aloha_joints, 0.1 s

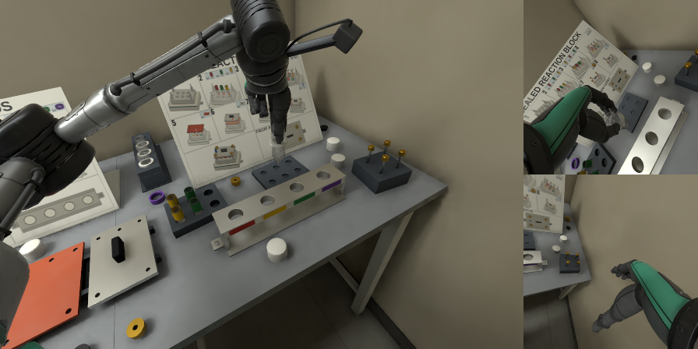R joints 115 48 -61 103 -102 101 -134, 530 -169 306, 0 0 -100, 100 9 0, 96, tips 15 -12 123, 21 106 124, 4 106 125, -13 107 122, -28 104 102. L joints 102 49 -68 112 59 -103 75, 555 183 169, -1 0 -100, -93 -37 1, 20, tips 15 -29 124, 24 -64 125, 6 -65 125, -10 -43 56, -22 -42 51. Torso joints 161. Base. Head 24 27. Camera 187 37 391, 68 36 -64, 40 -91 -10
[1.773, 0.849, -1.193, 1.948, 1.027, -1.794, 1.301, 0.21, 0.015, -0.029, 0.124, 0.024, -0.064, 0.125, 0.006, -0.065, 0.125, -0.010, -0.043, 0.056, -0.022, -0.042, 0.051, 2.016, 0.834, -1.062, 1.805, -1.783, 1.758, -2.332, 1.00, 0.015, -0.012, 0.123, 0.021, 0.106, 0.124, 0.004, 0.106, 0.125, -0.013, 0.107, 0.122, -0.028, 0.104, 0.102, 0.161, 0.000, 0.000, 0.000, 0.420, 0.479]

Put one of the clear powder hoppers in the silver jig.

[1.788, 0.725, -1.242, 1.892, 1.007, -1.744, 1.288, 0.05, 0.016, -0.041, 0.121, 0.023, -0.059, 0.124, 0.006, -0.058, 0.123, -0.011, -0.043, 0.056, -0.021, -0.042, 0.051, 2.018, 0.834, -1.060, 1.804, -1.781, 1.760, -2.332, 1.00, 0.015, -0.012, 0.123, 0.021, 0.106, 0.124, 0.004, 0.106, 0.125, -0.013, 0.107, 0.122, -0.028, 0.104, 0.102, 0.160, 0.000, 0.000, 0.000, 0.421, 0.479]
